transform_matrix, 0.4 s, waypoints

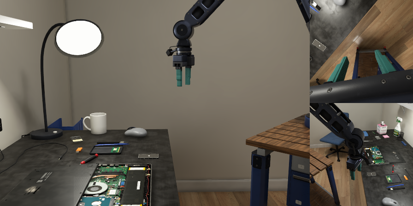R 669 175 259, 0 0 -100, 20 -98 0, 65. Camera -171 1189 395, 70 -70 -17, -71 -71 -1
matrix: 0.980 0.201 0.000 0.669 0.201 -0.980 -0.004 0.175 -0.001 0.004 -1.000 0.259; gripper: 0.065

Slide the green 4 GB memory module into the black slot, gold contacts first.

matrix: 0.868 0.496 0.000 0.727 0.496 -0.868 0.000 0.334 0.000 0.000 -1.000 0.195
